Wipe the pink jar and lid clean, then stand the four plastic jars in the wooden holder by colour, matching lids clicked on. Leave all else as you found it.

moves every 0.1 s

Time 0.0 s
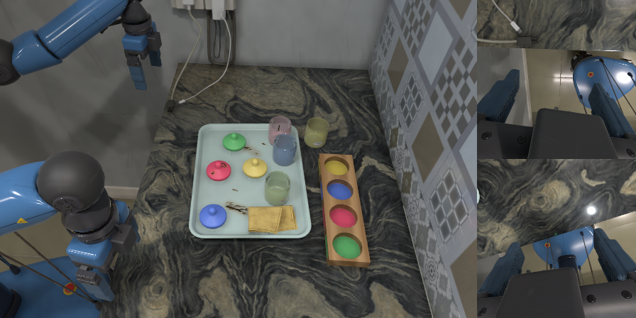C549 R448648318500600500477500403094e370603307 L441648451500600500476500403094e373613417

R500500500500500500460 L500500500500500500460
R501501499500495500500 L500500493500504499460
R503503497500488500500 L500501482499510499460
R506506494500477500500 L500503466499519498500
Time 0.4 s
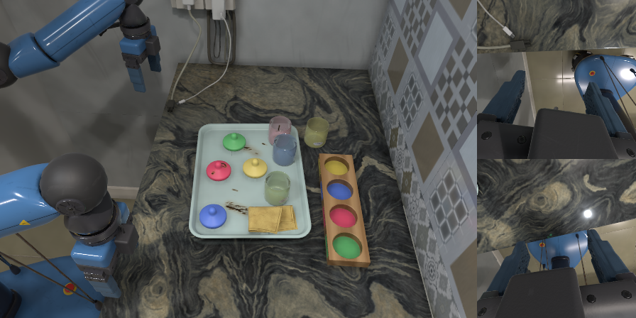C549 R449650318500600500490500400071e371603306 L441649445501600499466500406073e371614416

R509510491500464501500 L501505448498529496460
R512512489501457501500 L501506438498535495466
R513512489501454500500 L501506435498537496500
R512513489501453500500 L500506434498538497500
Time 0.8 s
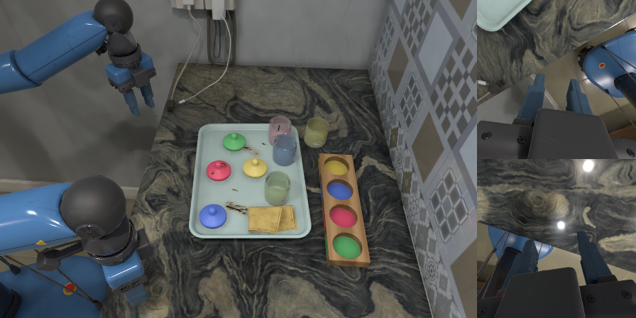C549 R455655313499600501554501416054e375600305 L441651418505600495422501437032e364617408

R513513489500453500500 L500506434498538497500
R513512490500454500500 L500506435498538498500
R512511490501455500500 L500506435497538499500
R510510491501462500500 L499506434497538501500
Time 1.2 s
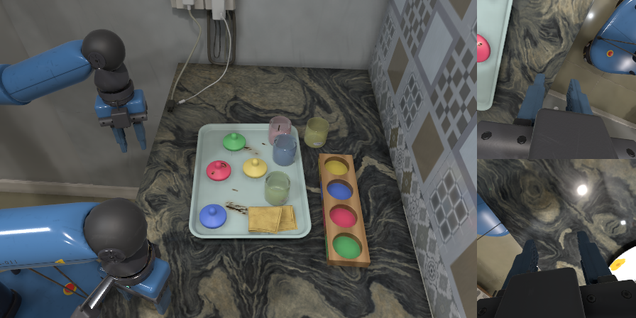C549 R460661308498600501595503470054e381595303 L440654389503599489400502491032e361617403

R507507494501474500500 L499506434496538502500
R504503496500485500500 L499505434495537502500
L498505435494536502500
L498504447495530502500
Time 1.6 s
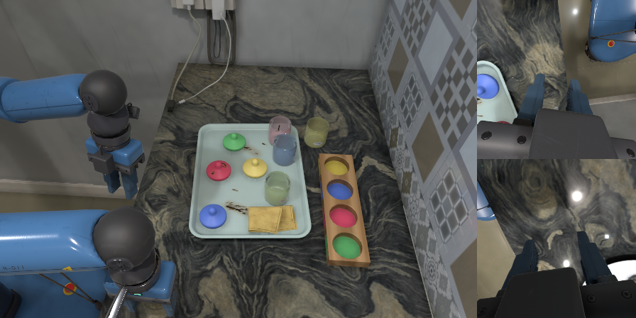C549 R462662307497600500599503489054e384592302 L439657360492598485411499545032e369615396

R499500501 L499502463496521502500
L499501479497512501500
hold
L500500499
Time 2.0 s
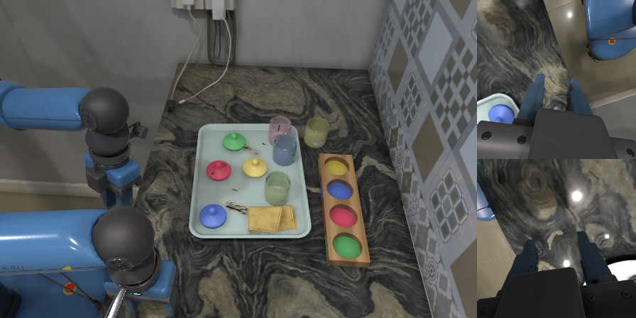C549 R461662307497600500599503488054e384592302 L438658353488598483418500558032e373614392

hold
hold
B501501501
B505505502
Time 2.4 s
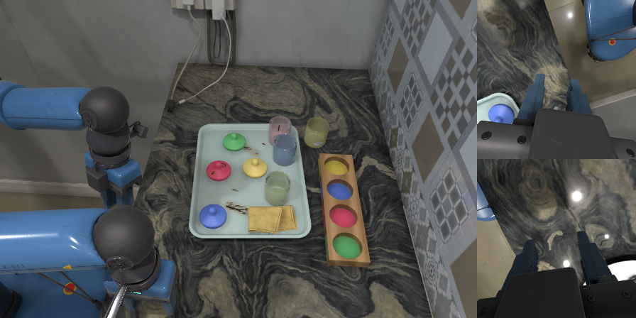C549 R462662307498600500599502488054e384592303 L439658353488598483418500557032e373614393

B510510505
B515514507
B519518509
B523523511
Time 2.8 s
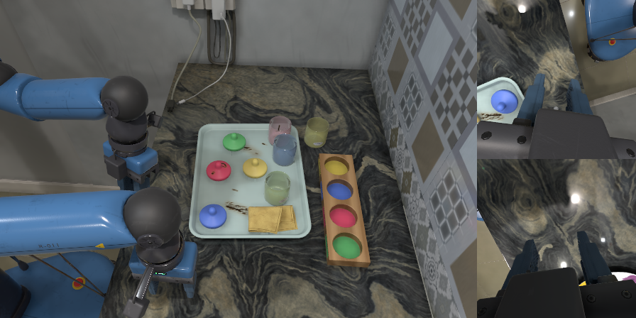C549 R471662316498600500600502491054e392592308 L447658361489598483417500555032e379614398

B526526513
B528528514
B530529515
B531530515
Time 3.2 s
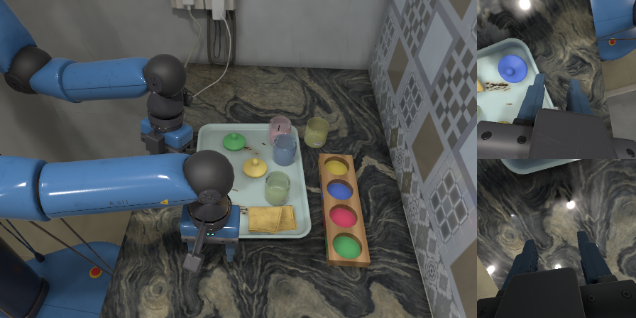C549 R489662333497600500600503495054e409592321 L463658377489598482414500552032e392614410

B531530515
B530530515
B529529514
B527527513
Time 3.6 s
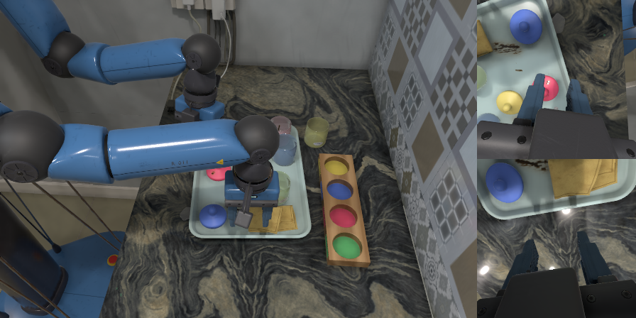C549 R506663351497600500600503500054e427592335 L478658393490598482412500548032e406614424

B525524512
B521521511
B517517509
B512512506
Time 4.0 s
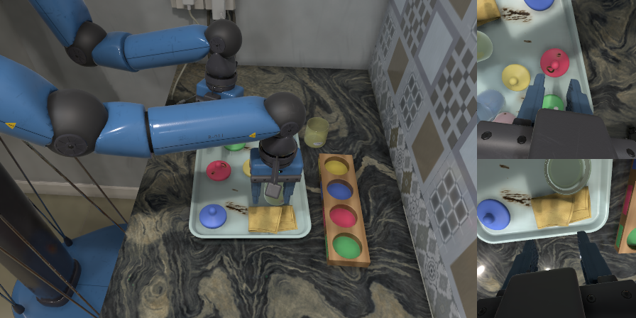C549 R517663363497600500600503503054e439592346 L487658405490598481411500545032e415614434

B508507503
hold
hold
hold
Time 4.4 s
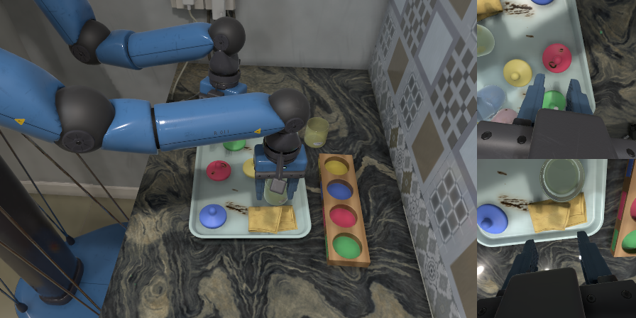C549 R518662364497600500600503503054e442592348 L488658406491598482411500545032e417614436

hold
hold
hold
hold
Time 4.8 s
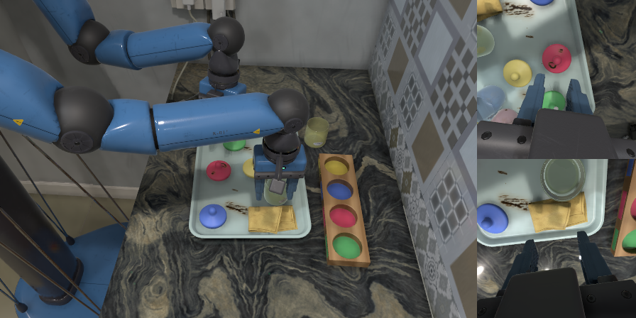C549 R518662364497600500600503503054e442592348 L488658406491598482411500545032e417614436

hold
R499499499
hold
R499500500
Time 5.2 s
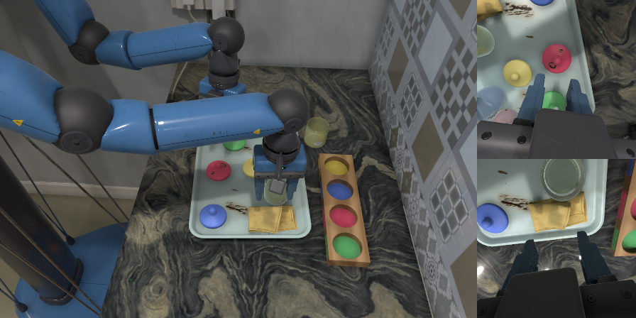C549 R517662364497600500600503503054e442592348 L488658406491598482411500545032e417614436

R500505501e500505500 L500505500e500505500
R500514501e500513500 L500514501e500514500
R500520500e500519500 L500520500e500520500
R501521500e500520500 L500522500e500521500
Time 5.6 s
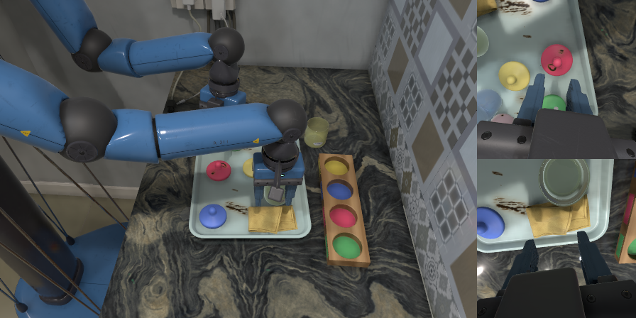C549 R517669364497600500600503503054e442597348 L488665406491598482411500545032e417619436

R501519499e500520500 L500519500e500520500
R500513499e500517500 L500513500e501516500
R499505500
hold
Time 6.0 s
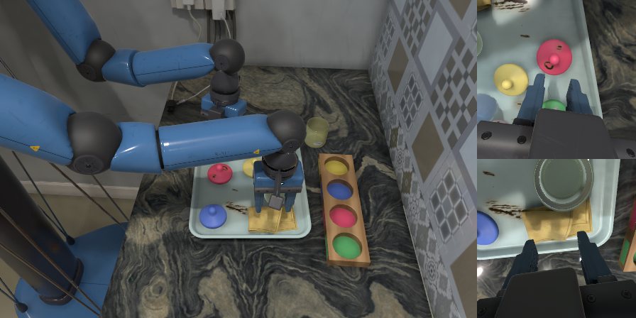C549 R518674364497600500600503503054e442604348 L488669406491598482411500545032e417626436

hold
hold
hold
R500503500 L503505490500502500500
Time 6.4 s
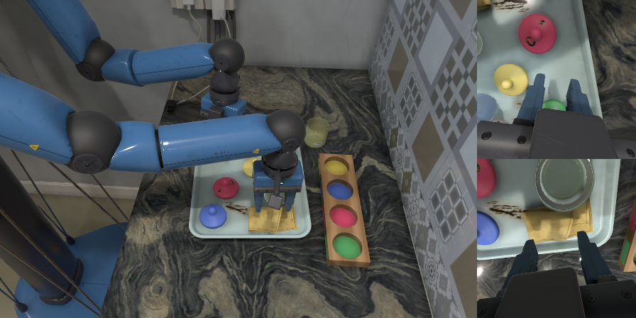C549 R518674364497600500600503503054e442604348 L488670406491598482411500545032e417625436

R500508500 L507511478500505500500
R500514501 L511518467500508500500
R500520501 L511523462500509500500
R500521501 L506523474
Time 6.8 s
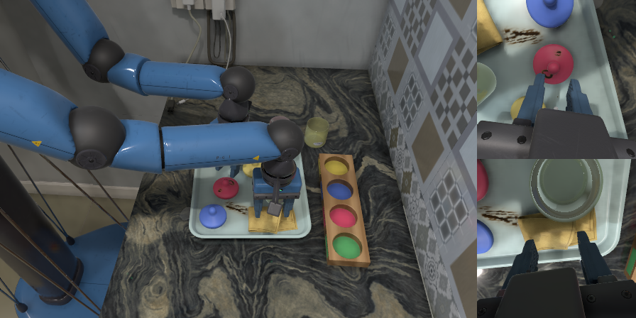C549 R518681365497600500600503503054e443602349 L492678391488598483417499555032e424622430

R500519501 L501520489
R499516502 L498514497
R499513502 L498508499
R500509501 L499504500
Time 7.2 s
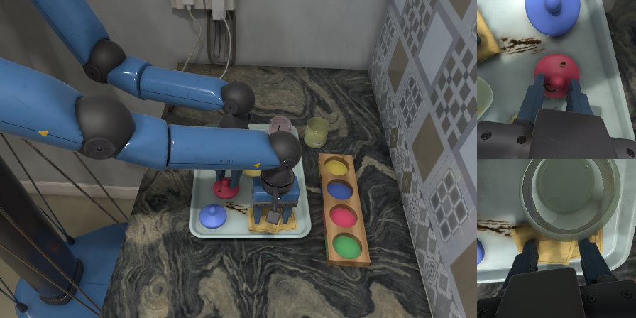C549 R518688365497600500600503503054e447597350 L492684390488598483416500555032e424622429

R500505500 L500501500500501500500
R499504499
L500500500500500500500
hold
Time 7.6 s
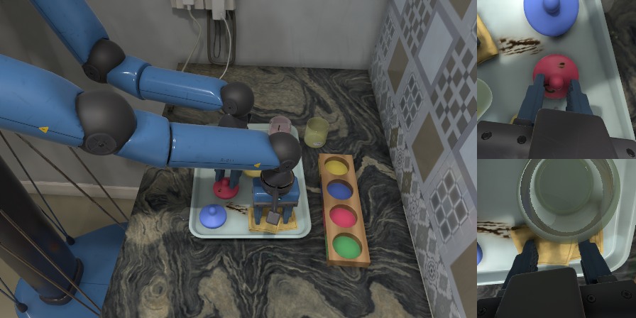C549 R518688365498600500600502503054e449595350 L491684390488598483417500555032e424622429

hold
hold
hold
L502500500
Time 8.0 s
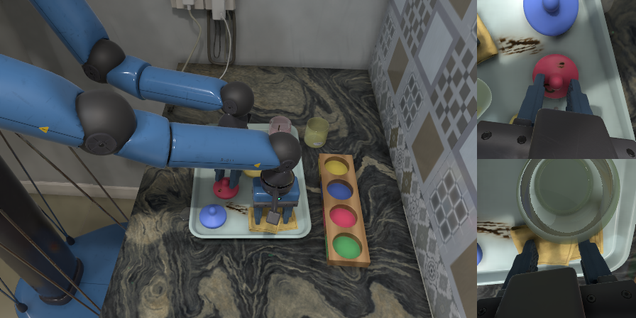C549 R518688365498600500600502503054e449595350 L492684390488598483417500555032e424622429

hold
hold
hold
R499503499500500501490 L501501499500500500468
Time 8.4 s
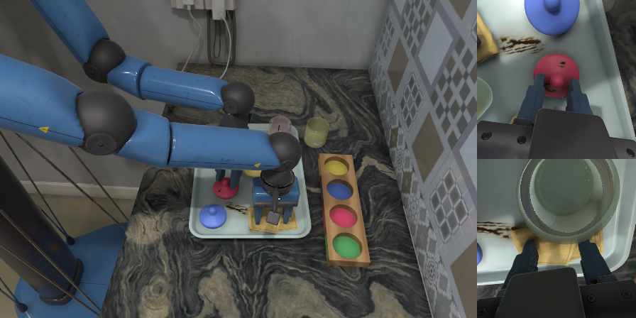C549 R518688365498600500600502503054e449595350 L492684390488598483417500555032e424621429

R499503499500500501490
R499503499500500500490 L501500500
R498503499500500500490
R497503499500500501490
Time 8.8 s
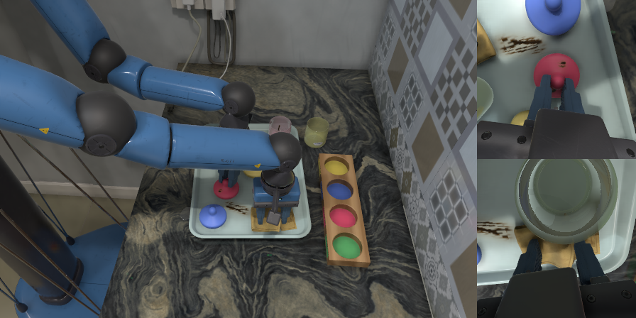C549 R518688365498600500600502503039e448596350 L492684390488598483417500555016e425621429

R498503499500500501490
R499503499500500500490
R499503499500500500490
R499503499500500500490
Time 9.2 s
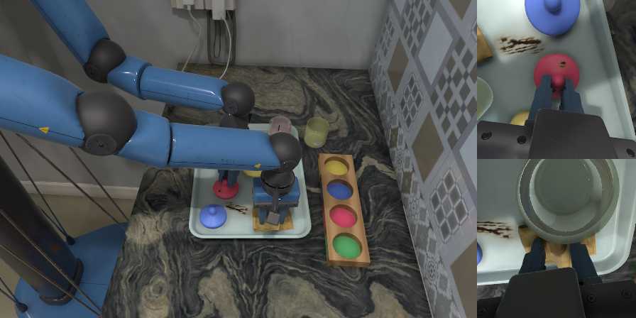C549 R518688365498600500600502503034e449595350 L492684390488598483417500555016e425621429

hold
hold
R499503499499500500490
R499503499499500500490
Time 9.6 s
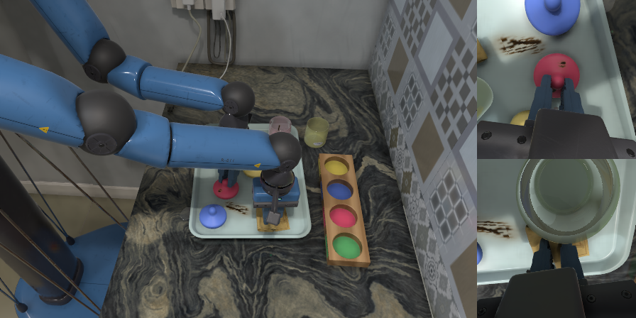C549 R518688365498600500600502503015e449595350 L492684390488598483417500555016e425621429

R499503500500500500493
R499503500500500500493
hold
hold
